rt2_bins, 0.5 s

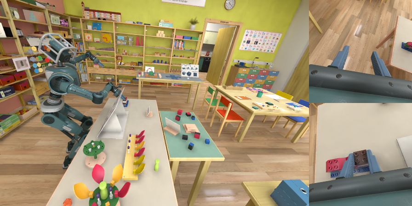R 574 -151 86, 67 -24 -70, -35 -94 -1, 30. L 412 410 330, 74 -11 -66, -15 -99 -1, 56. Base. Camera 307 -1458 695, 40 81 -44, 91 -40 9

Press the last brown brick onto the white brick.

0 128 129 143 125 119 128 154 128 128 128 128 128 128 126 128 128 128
